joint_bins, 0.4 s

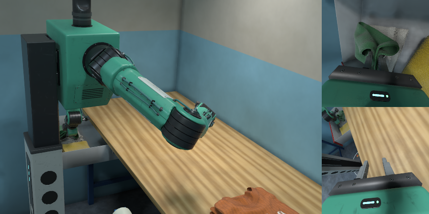R joints 40 78 -66 125 101 -50 -38, 396 -252 1006, 0 63 -77, 94 -27 -22, 42. L joints 24 66 -113 108 8 -83 93, 116 532 723, 0 69 -72, -1 -72 -69, 18. Torso joints 780. Base. Camera -367 -1408 1696, 46 81 -37, 88 -47 6

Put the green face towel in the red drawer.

128 128 128 128 128 128 128 98 126 124 128 126 128 121 130 83 128 128 128 128
